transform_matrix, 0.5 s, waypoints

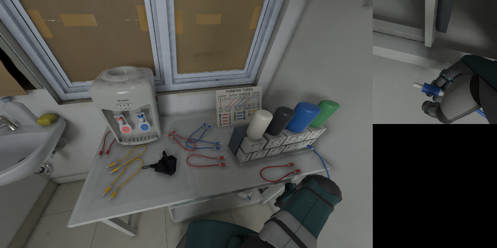R 493 -487 482, 8 -86 -50, 98 0 17, 8, tips 16 36 123, 21 59 124, 4 60 125. Base. Camera 22 190 1397, 73 15 -66, 20 -98 0
matrix: 0.151 0.985 0.084 0.493 0.505 -0.004 -0.863 -0.487 -0.850 0.173 -0.498 0.482; gripper: 0.008; thumb: 0.016 0.036 0.123; index: 0.021 0.059 0.124; middle: 0.004 0.060 0.125
base: 0.000 0.000 0.000

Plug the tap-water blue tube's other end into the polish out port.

matrix: 0.114 0.990 0.084 0.497 0.632 -0.007 -0.775 -0.440 -0.766 0.142 -0.627 0.493; gripper: 0.013; thumb: 0.015 0.033 0.124; index: 0.021 0.061 0.126; middle: 0.004 0.061 0.126
